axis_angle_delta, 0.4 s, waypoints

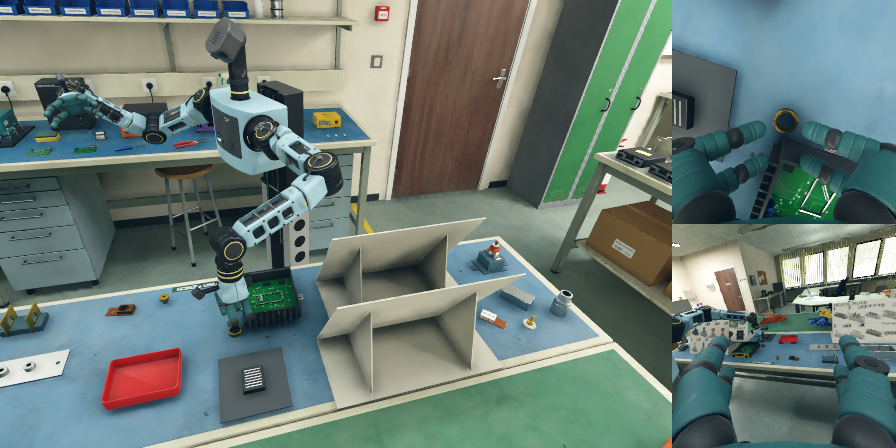R 520 -192 391, 15 99 -7, 98 -15 -13, 112, tips 19 -66 131, 19 66 131, -19 66 131, -19 -66 131. L 399 554 43, 8 9 -99, -12 -99 -9, 30, tips 19 23 109, 19 -23 109, -19 -23 109, -19 24 109. Base. Camera 648 1215 781, -55 -63 -55, -77 63 4

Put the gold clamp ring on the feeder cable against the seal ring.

right position: -0.1 0.0 0.0; rotation: 0.64 -0.63 0.44 0.1
left position: 0.5 0.1 -5.2; rotation: -0.74 0.67 0.00 6.6; gripper: 3.0; index: 0.0 0.0 0.0; middle: 0.0 0.0 0.0; ring: 0.0 0.0 0.0
base: 0.0 0.0 0.0
